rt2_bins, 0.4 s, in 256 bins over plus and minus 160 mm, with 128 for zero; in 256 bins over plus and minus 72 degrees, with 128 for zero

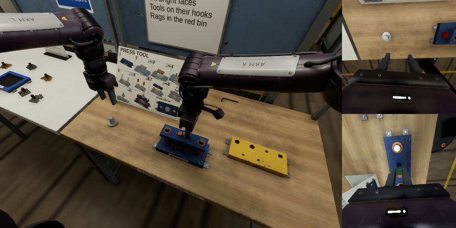R 506 14 157, 1 0 -100, -98 22 -1, 18. L 553 349 222, 0 0 -100, -34 -94 0, 49. Base. Camera 134 17 668, 65 12 -75, 18 -98 0

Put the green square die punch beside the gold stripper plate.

0 128 128 101 128 128 128 255 128 128 128 128 128 128 141 128 128 128
